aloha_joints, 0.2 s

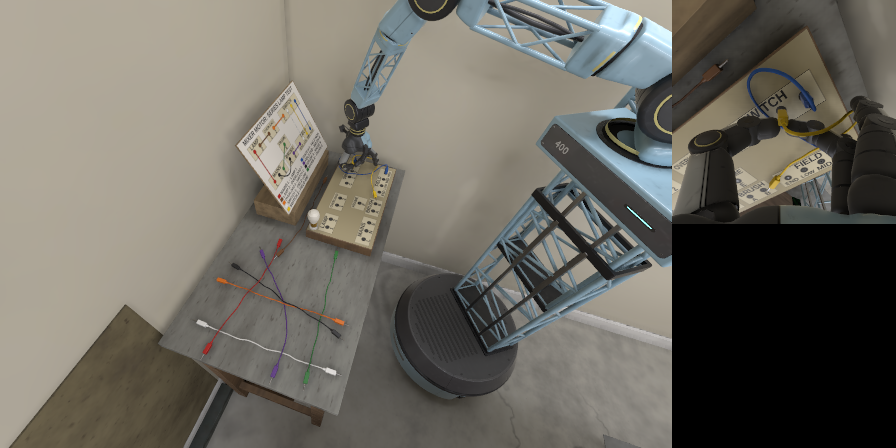R joints 46 76 -12 84 23 22 90, 444 -578 874, -5 -3 -100, -94 -33 6, 5, tips 0 -17 158, 30 95 176, 0 11 160, -30 94 176. Torso joints 843. Base. Camera 820 333 1732, -20 -58 -79, -96 26 6
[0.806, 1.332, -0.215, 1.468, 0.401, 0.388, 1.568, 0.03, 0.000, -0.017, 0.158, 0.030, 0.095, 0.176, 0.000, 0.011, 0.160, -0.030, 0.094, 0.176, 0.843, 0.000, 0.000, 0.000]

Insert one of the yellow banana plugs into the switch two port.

[0.812, 1.347, -0.214, 1.450, 0.400, 0.405, 1.567, 0.00, 0.000, -0.009, 0.154, 0.030, 0.094, 0.177, 0.000, -0.002, 0.153, -0.030, 0.095, 0.176, 0.843, 0.000, 0.000, 0.000]
